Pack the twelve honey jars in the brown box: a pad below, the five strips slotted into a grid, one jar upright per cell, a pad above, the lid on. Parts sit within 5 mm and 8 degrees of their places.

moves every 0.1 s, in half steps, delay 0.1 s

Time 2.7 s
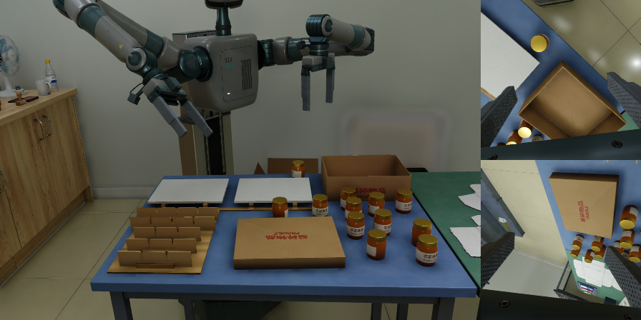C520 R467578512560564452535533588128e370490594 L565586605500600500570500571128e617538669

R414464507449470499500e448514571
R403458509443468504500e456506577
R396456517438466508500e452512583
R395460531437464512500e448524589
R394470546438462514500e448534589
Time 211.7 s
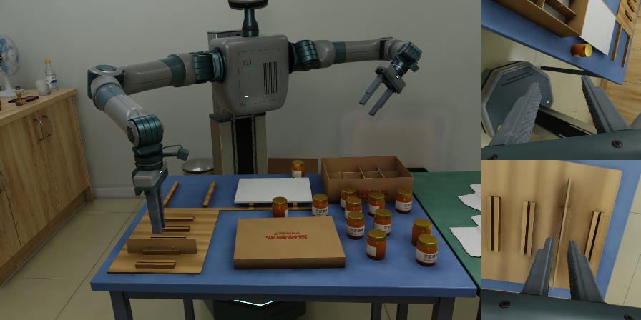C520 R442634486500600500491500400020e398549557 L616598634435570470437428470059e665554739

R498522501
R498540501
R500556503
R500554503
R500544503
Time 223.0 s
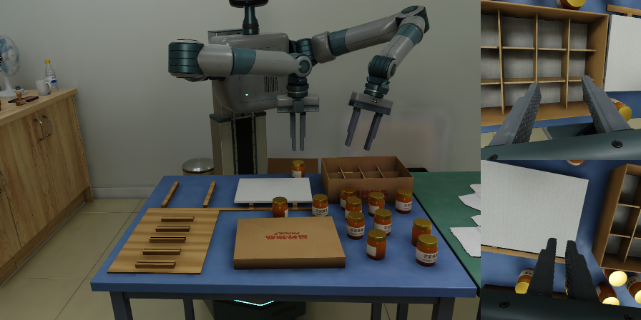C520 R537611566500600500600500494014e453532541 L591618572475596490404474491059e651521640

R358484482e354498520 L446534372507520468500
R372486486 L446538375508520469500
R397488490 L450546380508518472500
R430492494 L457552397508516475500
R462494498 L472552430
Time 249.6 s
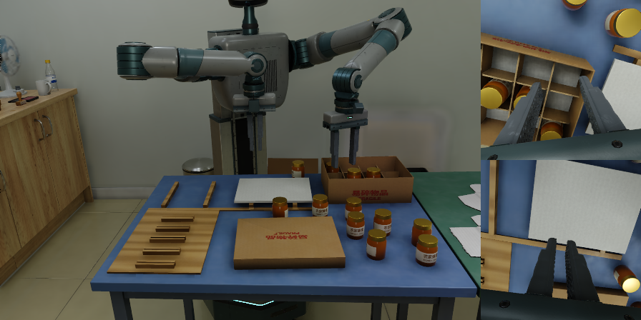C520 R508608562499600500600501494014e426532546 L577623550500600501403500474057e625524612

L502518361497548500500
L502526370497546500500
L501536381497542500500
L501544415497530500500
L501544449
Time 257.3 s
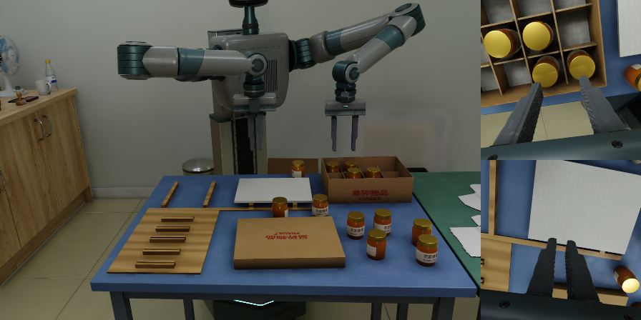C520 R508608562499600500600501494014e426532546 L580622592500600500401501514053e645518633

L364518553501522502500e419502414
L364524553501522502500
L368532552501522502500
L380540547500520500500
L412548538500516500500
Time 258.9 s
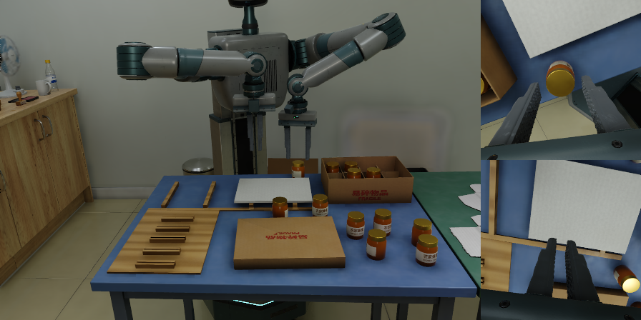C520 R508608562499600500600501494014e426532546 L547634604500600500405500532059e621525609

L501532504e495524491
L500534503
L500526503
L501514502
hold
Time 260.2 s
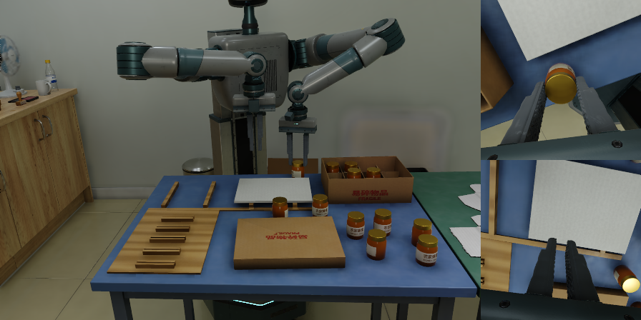C520 R508608562499600500600501494014e426532546 L547639604500600501405500532043e620530607

L500424503
L503394503e510416533
L507370502e516400547
L520364499e528400560
L552386487
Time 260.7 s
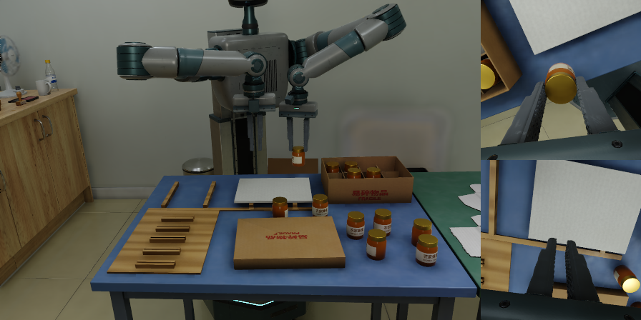C520 R508608562499600500600501494014e426532546 L548620604500600500405500532043e623514614

L588418477
L619458467
L635488464
L641504461e593528584
L642512463e586532582
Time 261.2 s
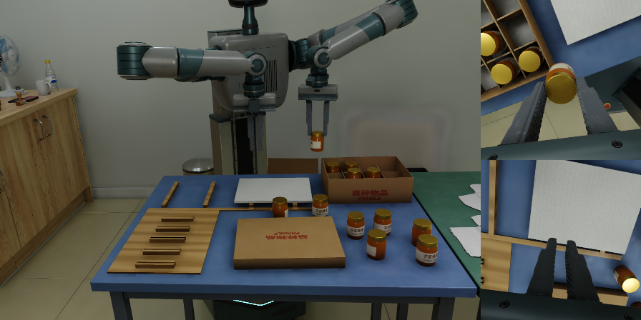C520 R508608562499600500600501494014e426532546 L569611598499600501405499532043e641512631

L641512461e575530578
L641514461e567534572
L639514463e557534567
L633514465e548532559
L610510472
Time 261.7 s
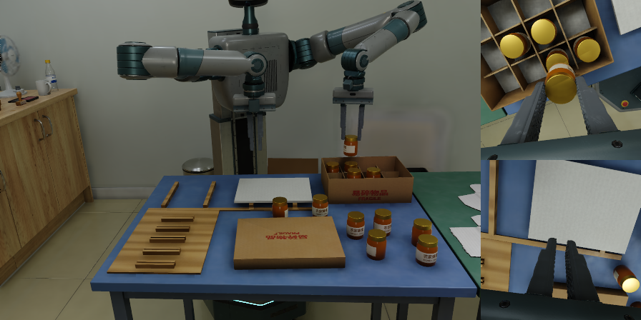C520 R508608562499600500600501494014e426532546 L597614590499600501405499532043e654518646

L580506479
L545500488
hold
hold
L501498502
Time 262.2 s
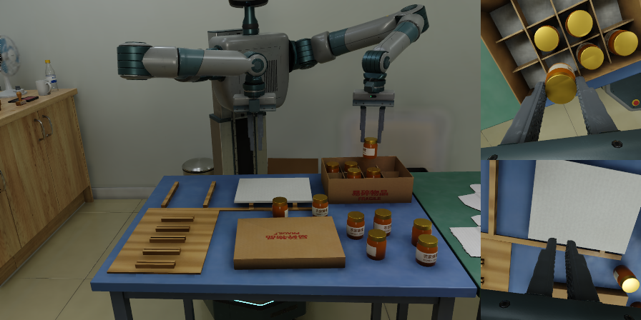C520 R508608562499600500600501494014e426532546 L607615587500600500405500532043e657520650

hold
hold
L498508501
L498522501
L498550501
L498574501
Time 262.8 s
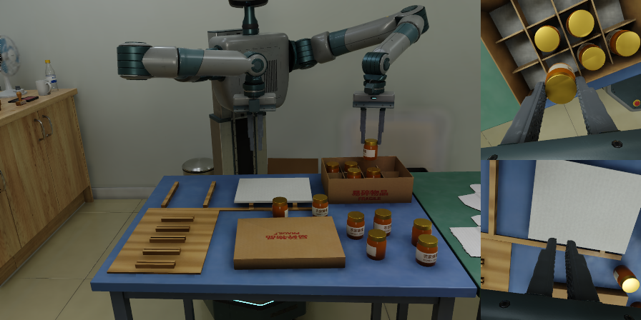C520 R508608562499600500600501494014e426532546 L608618587500600500405500532043e658522650

L498592501e499552472
L498594501e498552473
L500578503e496542477
L500558503
hold
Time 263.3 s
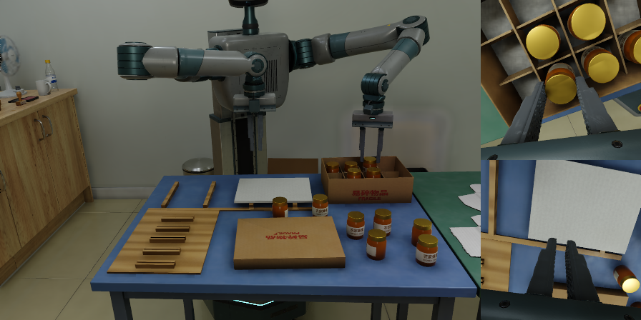C520 R508608562499600500600501494014e426532546 L608635587500600501405500532043e657531645

L500512503
hold
hold
L498502501500500500510
L498502501500500500505
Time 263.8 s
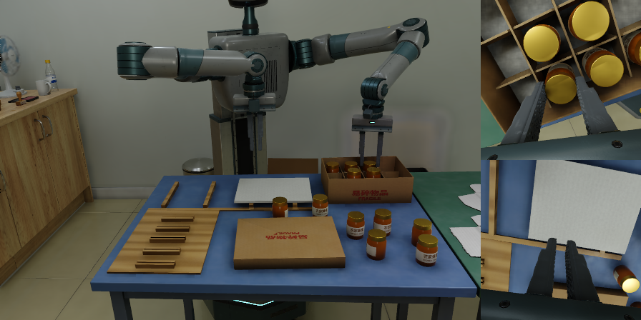C520 R508608562499600500600501494014e426532546 L608637587500600500405500532043e657532645

hold
hold
L500496503
L500482503
L498464501
L496430498
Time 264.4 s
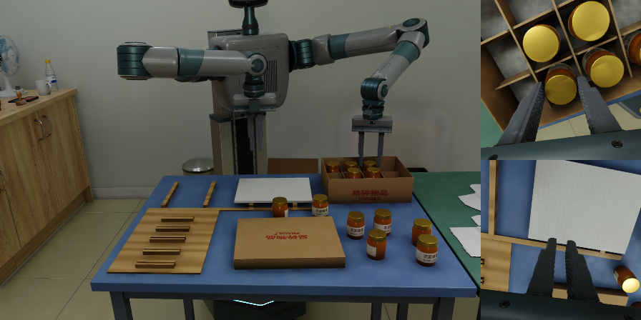C520 R508608562499600500600501494014e426532546 L608636587500600500405500532048e657531645

L488406489500502500500
L465410465500506500500
L438434437500510500503e449464433
L415468412500512500500e428482401
L404492400500512500500e417498387
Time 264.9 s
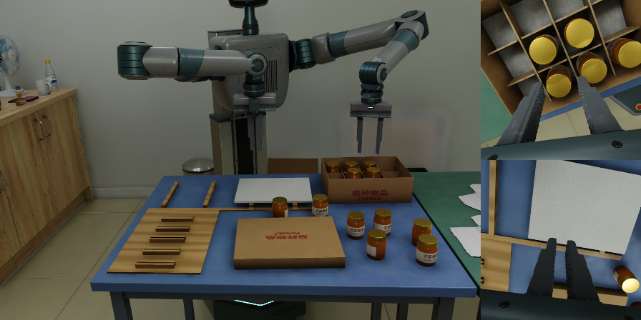C520 R508608562499600500600501494014e426532546 L602622581500600500406500535051e652524639

L400506396500514500500e410512385
L402510397500514500503
L402512397500514500500
L400512398498514501500
L402514397497514500500
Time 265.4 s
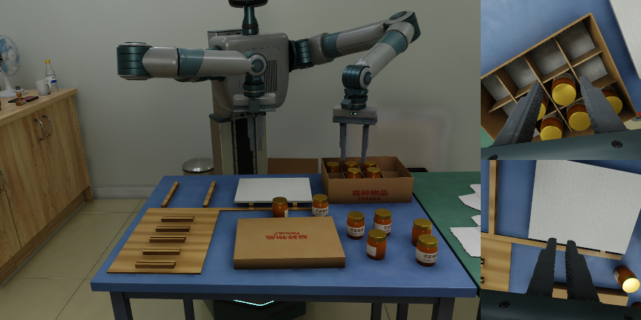C520 R508608562499600500600501494014e426532546 L583623560500600501410500544054e633527617

L402512397497512500503
L402512397497512500500
L402514397497514500500
L406522402498514501500
L413532411498512501500
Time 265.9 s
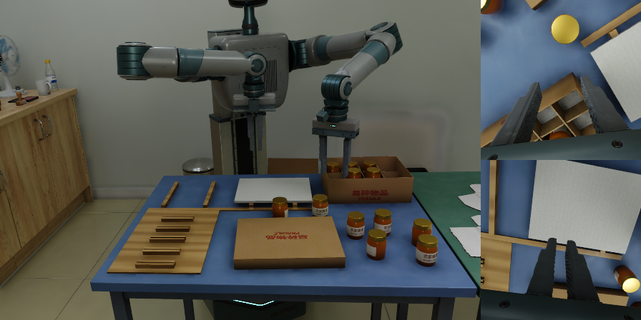C520 R508608562499600500600501494014e426532546 L563626539501600501414500552057e611535601

L437540435497508500500
L465542462
L487530485
hold
L501504502498500501500
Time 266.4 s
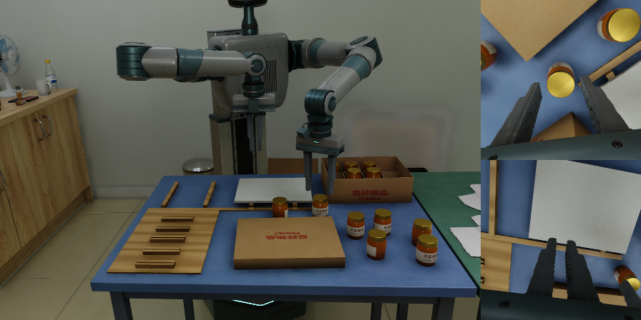C520 R508608562499600500600501494014e426532546 L553633528501600501417500556057e599542596

hold
hold
hold
L501510502
L501522502
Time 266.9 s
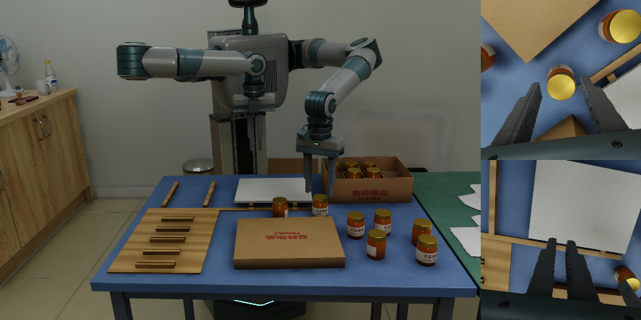C520 R508608562499600500600501494014e426532546 L553634528500600500417500556057e599543596

L501534502
L501534502
L501524502
hold
hold
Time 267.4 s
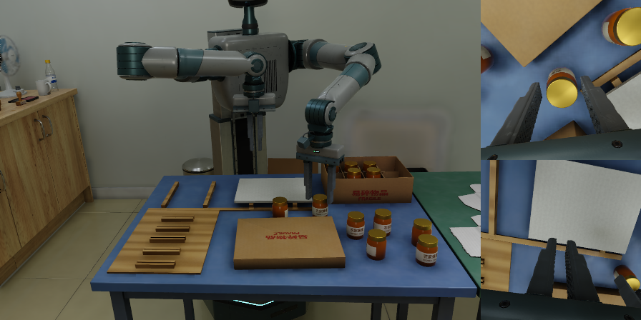C520 R508608562499600500600501494014e426532546 L553640528500600500417500556057e599547595

L501500504500500500474
hold
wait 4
L500482503e496488501
L500460503
L501422502
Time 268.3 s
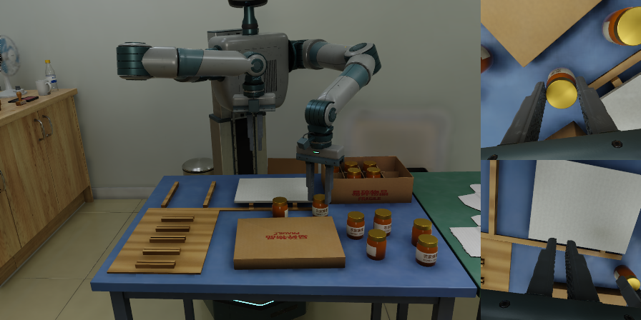C520 R508608562499600500600501494014e426532546 L553639528500600501417500556043e599545595

L501388504
L508362509
L520358517500502500500
L548384541500506500500
L576420564500510500500
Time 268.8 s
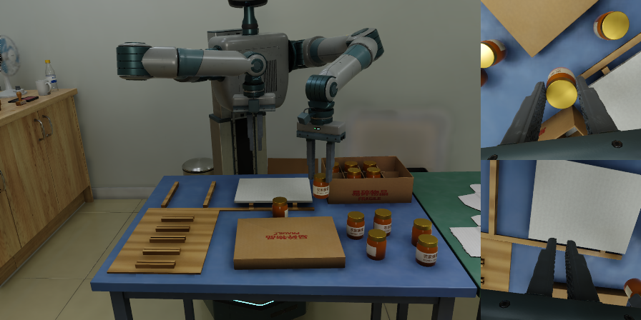C520 R508608562499600500600501494014e426532546 L555617529500600500417500556043e603530599

L601458585500512500500
L612484594501512502500e621474571
L618500599501512502500e622484578
L617506600503512500500
L617508600502512499500
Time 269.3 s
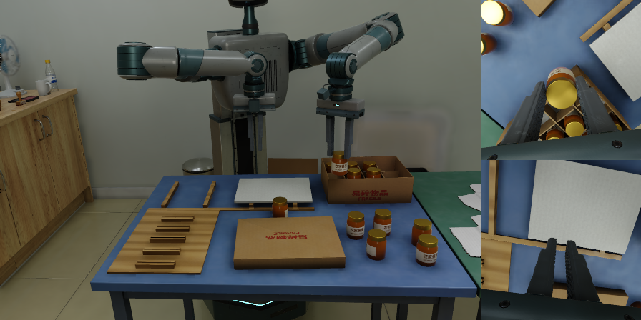C520 R508608562499600500600501494014e426532546 L574610545500600500422500562043e627524613

L617508600502512499500
L617510600502512499500
L617510600501514502500e597508601
L617508600500514500500e590506605
L616508599500512500500e583506610
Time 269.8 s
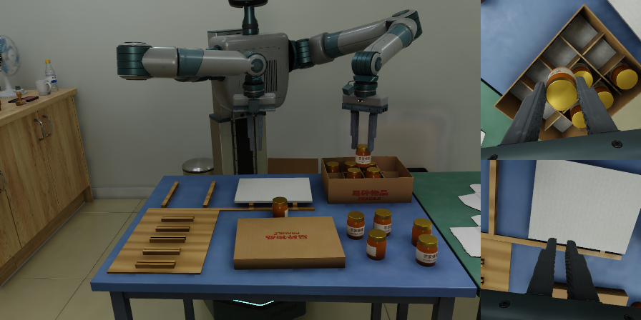C520 R508608562499600500600501494014e426532546 L597613564500600500428500569043e648524633

L614508597502512499500
L608506592502512499500
L589506577503510500500
L565504558
L537502534500504500500
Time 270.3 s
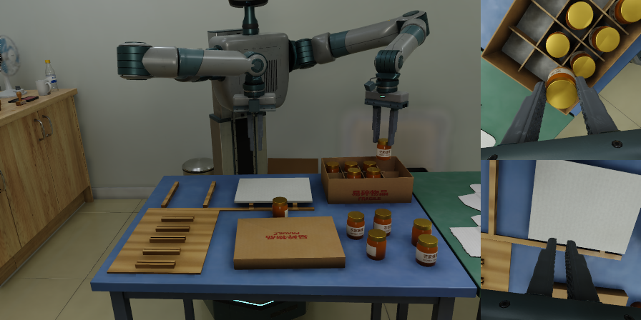C520 R508608562499600500600501494014e426532546 L619614581500600500434500575043e661526654

L517498517
hold
L500496503
hold
hold
hold
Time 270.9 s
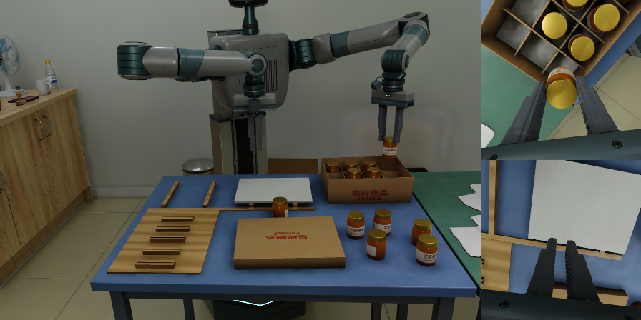C520 R508608562499600500600501494014e426532546 L622615584500600500434500576043e662527657

hold
L497496500
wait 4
L500508503
L498522501
L498550501
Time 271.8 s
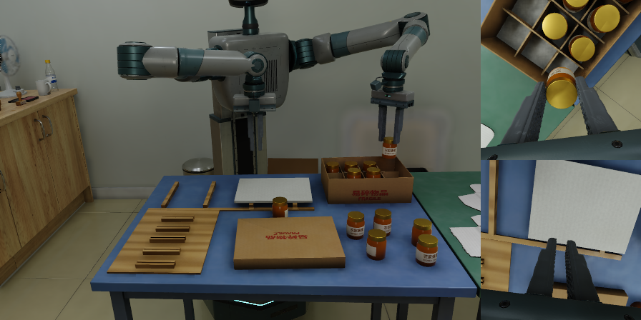C520 R508608562499600500600501494014e426532546 L622616584500600500434500576043e662528656

L498574501e497534479
L498592501
L500594503
L498578504
L498556504
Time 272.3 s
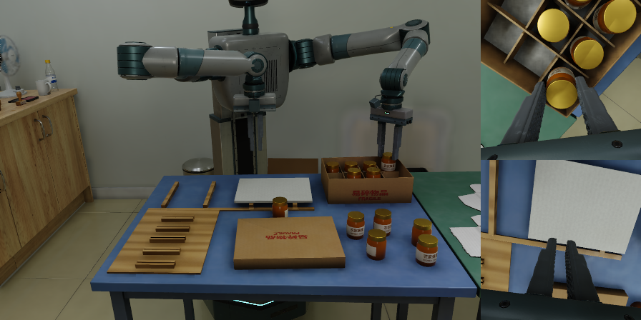C520 R508608562499600500600501494014e426532546 L622633584500600500434500575043e662535653

L498532504
hold
hold
L498498501
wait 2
L498500501500500500510
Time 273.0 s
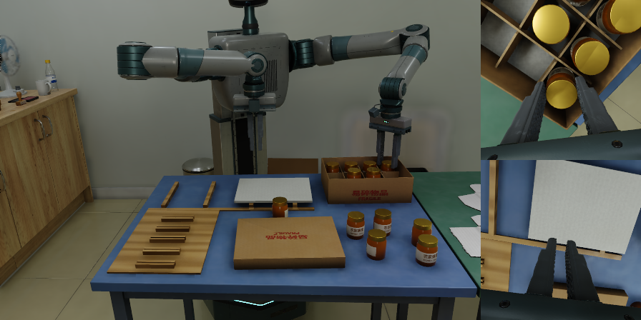C520 R508608562499600500600501494014e426532546 L622637584500600500434500576043e662538652

L498500501500500500505
hold
hold
R502502496500502500504 L498490501
R507508486500504500500 L498476501
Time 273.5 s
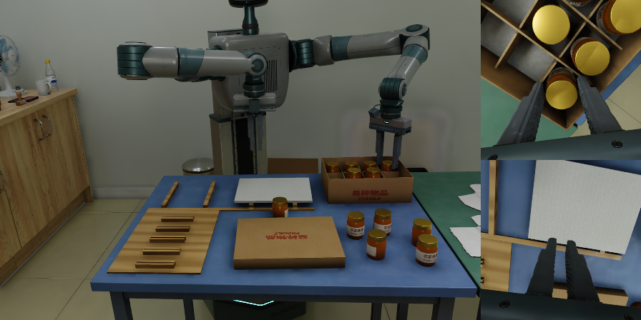C520 R508608562499600500600501494016e426532546 L622637584500600500434500576048e662538652

R515518469500508500510 L501448502
R526532444500514500500 L503416503e500454516
R537544424500518500511 L512390511
R544552407499522498500e542530485 L528378523
R549556400499522498511e549532484 L547380536
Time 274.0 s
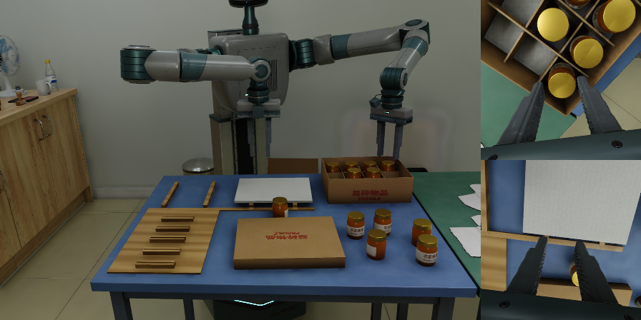C520 R513614553499600501599501486039e431536544 L623624585500600500434500576048e663530657

R549558398497524500500e552532484 L563386549
R548562402497522500508e555540485 L573394558
R543570411497520500500e556542486 L579398562
R532568430497516500500 L580400560
R520560456 L580400560
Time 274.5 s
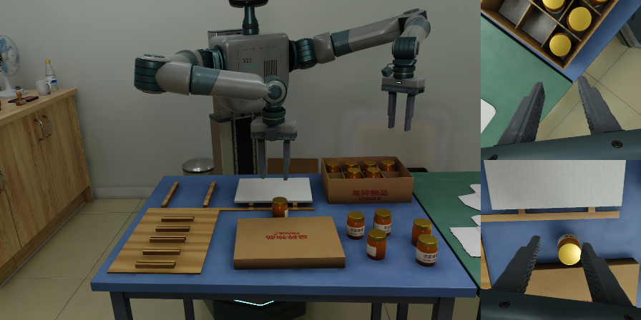C520 R522626534499600501596501471058e441543541 L636602594500600499434500575048e667523675

R510542478 L578400560
R502524493499502498500 L578404560
L567416554e503486556
L553434541
L533456527
